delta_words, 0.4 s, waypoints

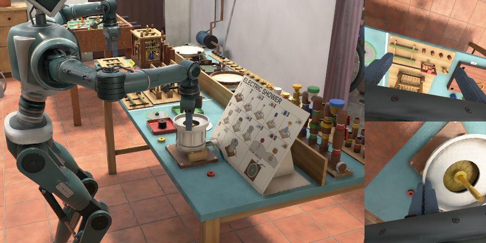R 22 643 1406, 0 100 0, 14 0 99, 2. L -336 537 2041, 0 100 0, -39 0 92, 110. Base. Camera 791, 0 41 91, 100 0 0

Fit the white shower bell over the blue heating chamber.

R left 37 down 1 away 21 cw 41 tipleft 1 close 2 L right 1 B500500500
